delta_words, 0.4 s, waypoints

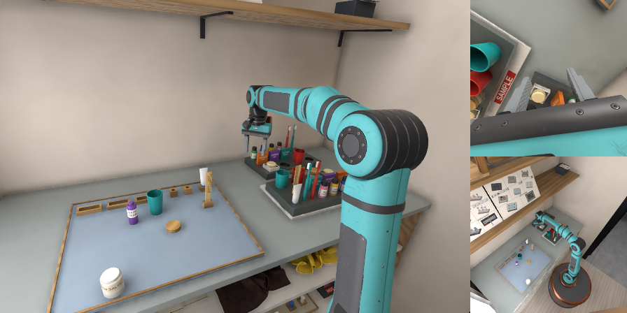R 104 408 943, 1 100 0, -94 1 34, 61. Camera 557, 2 42 91, 100 -5 0

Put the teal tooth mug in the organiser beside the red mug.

R left 102 up 1 near 70 tipaway 0 open 6
